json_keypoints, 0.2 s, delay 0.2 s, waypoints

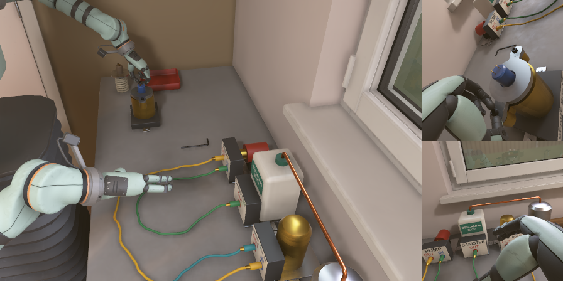R 382 -240 245, 36 70 -61, 89 -45 2, 81, tips 13 -10 103, 18 89 104, 3 90 105. L 390 377 111, -1 1 -100, -80 60 1, 6, tips 14 -26 90, 15 -53 91, 6 -37 62. Base. Camera 404 -759 751, 16 76 -63, 98 -20 1
{"right": {"points": [338.8, -323.9, 318.8, 337.3, -217.4, 244.0, 427.3, -262.3, 246.0], "thumb": [12.6, -10.3, 103.3], "index": [17.8, 89.0, 104.3], "middle": [3.4, 89.6, 105.3]}, "left": {"points": [391.3, 376.0, 230.9, 379.8, 385.0, 111.1, 400.3, 369.7, 110.7], "thumb": [14.4, -26.4, 90.0], "index": [15.2, -52.5, 91.2], "middle": [5.6, -36.6, 61.8]}, "base": [0.0, 0.0, 0.000]}

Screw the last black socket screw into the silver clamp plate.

{"right": {"points": [339.1, -323.7, 318.8, 337.7, -217.2, 244.1, 427.7, -262.2, 246.0]}, "left": {"points": [389.6, 375.1, 230.8, 375.9, 374.0, 110.9, 401.7, 376.2, 110.8], "thumb": [14.4, -26.2, 90.0], "index": [15.1, -51.7, 91.2], "middle": [5.7, -36.7, 61.9]}, "base": [0.3, -0.2, 0.000]}
